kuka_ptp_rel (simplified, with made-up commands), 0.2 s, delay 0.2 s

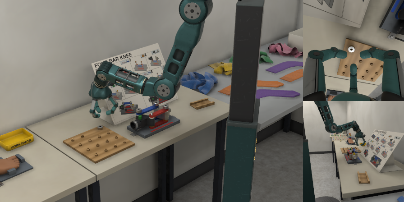R joints 5 13 92 -26 -74 -140, 497 -83 81, -1 0 -100, -70 71 0, 36, tips 0 -26 137, 23 13 137, -23 13 137. Torso joints 811. Base. Camera -185 1736 1052, 22 -88 -42, -97 -24 -1

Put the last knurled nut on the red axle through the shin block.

PTP_REL {A1 -0.07, A2 0.12, A3 -1.94, A4 -0.31, A5 1.68, A6 0.75}
